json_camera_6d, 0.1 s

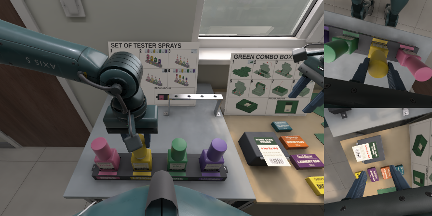R 412 -20 418, 0 72 70, 0 -70 72, 54. L -64 94 383, 1 71 70, -100 0 1, 40. Base. Head 0 45. Camera 503, 0 -71 -70
{"right": {"position": [0.412, -0.020, 0.418], "rotation": [-1.000, -0.001, 0.005, 0.005, -0.697, 0.717], "gripper": 0.054}, "left": {"position": [-0.064, 0.094, 0.383], "rotation": [-0.007, 0.704, -0.710, -1.000, 0.000, 0.009], "gripper": 0.040}, "base": [0.000, 0.000, 0.000], "head": [-0.001, 0.777]}

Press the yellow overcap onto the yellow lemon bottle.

{"right": {"position": [0.412, -0.020, 0.419], "rotation": [-1.000, -0.001, 0.005, 0.005, -0.696, 0.718], "gripper": 0.054}, "left": {"position": [-0.064, 0.103, 0.392], "rotation": [-0.007, 0.705, -0.709, -1.000, 0.000, 0.011], "gripper": 0.036}, "base": [0.000, 0.000, 0.000], "head": [-0.001, 0.777]}
